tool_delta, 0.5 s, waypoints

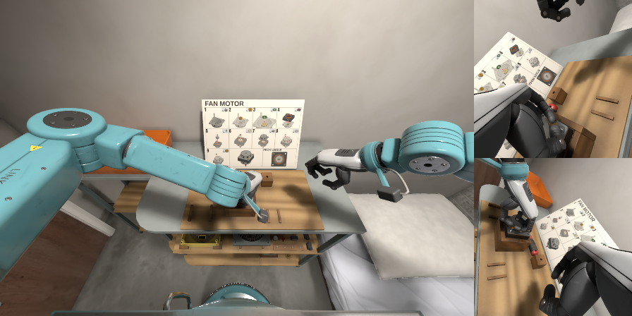R 234 373 257, 0 100 0, -64 0 76, 5, tips 17 32 107, 18 61 108, 7 43 74. L 43 457 255, 0 100 -1, -48 0 -88, 0, tips 18 -35 106, 19 -56 108, 6 -44 65. Base. Head 0 47. Camera 575, 0 73 68, 100 0 0

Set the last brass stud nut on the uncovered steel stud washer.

R500500500500500501501t500500500i500500500m500500500 L500500507500500500501t501497498i500503498m500500500 B501500500 E501500
